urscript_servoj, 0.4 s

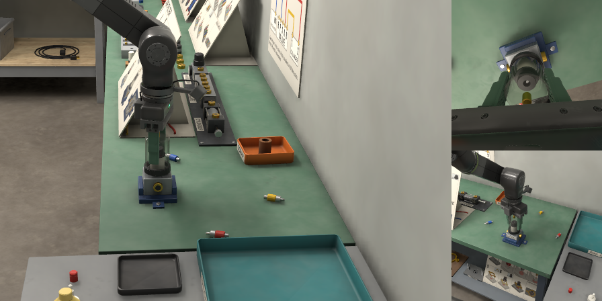R joints 5 36 90 0 54 -167, 528 -106 98, 0 0 -100, -30 -96 0, 51. Torso joints 466. Base. Camera 395 -1542 752, 17 90 -41, 98 -17 4
servoj([0.0838, 0.6277, 1.5716, -0.0052, 0.9444, -2.9222])
rq_move(138)
set_torso([0.466])
set_base([0.000, 0.000, 0.0000])

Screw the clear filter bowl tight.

servoj([0.0837, 0.6254, 1.5742, -0.0022, 0.9404, -2.7236])
rq_move(161)
set_base([0.000, 0.000, 0.0002])
